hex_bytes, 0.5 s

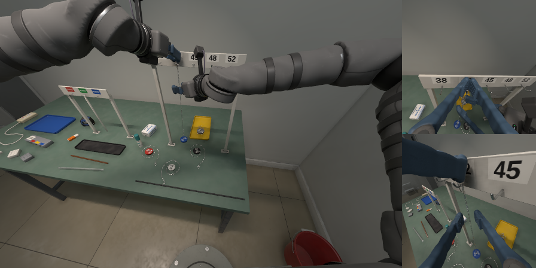R -84 237 513, -56 38 74, 80 0 60, 27. L -87 125 515, 33 41 85, 93 -1 -36, 0. Camera 631, 0 69 72, 100 0 0

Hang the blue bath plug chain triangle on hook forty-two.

8017FC7FF7FD8097F8FB4800800800800800800FFF
